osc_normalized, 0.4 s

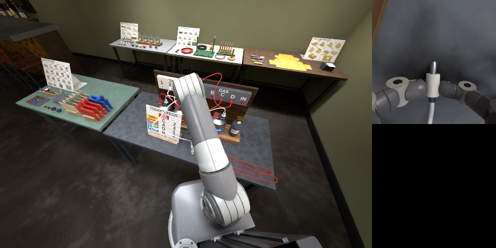R 535 -34 773, -1 0 -100, -99 10 1, 11, tips 0 -20 157, 30 104 172, 0 14 159, -30 105 172. Base. Camera 15 142 1669, 62 -12 -77, -19 -98 0

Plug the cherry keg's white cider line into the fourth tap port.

[0.004, -0.001, 0.222, 0.000, 0.000, 0.000, 1.00, 0.000, 0.000, 0.000, 0.000, -0.029, 0.013, 0.000, 0.000, 0.000, 0.000, -0.018, 0.005, 0.000, 0.000, 0.000]
